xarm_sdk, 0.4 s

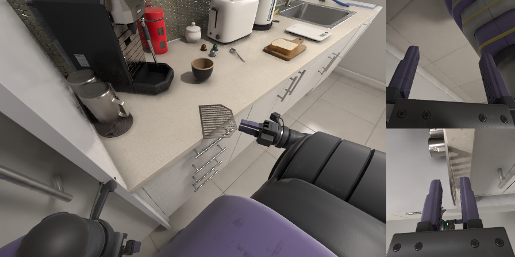R 227 -374 0, 89 46 0, 0 0 -100, 20. L 198 68 -17, 0 0 -100, -67 -74 0, 68. Camera 97 -50 380, 47 -40 -79, -65 -76 0
right.set_servo_cartesian([226.7, -373.9, 0.5, -90.2, 0.0, -62.9])
right.set_gripper_position(244)
left.set_servo_cartesian([198.5, 68.5, -17.2, 179.9, 0.1, -42.0])
left.set_gripper_position(850)

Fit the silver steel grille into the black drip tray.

right.set_servo_cartesian([234.1, -370.6, 1.7, -90.2, 0.0, -62.9])
right.set_gripper_position(169)
left.set_servo_cartesian([198.5, 68.6, -17.2, 179.9, 0.1, -42.0])
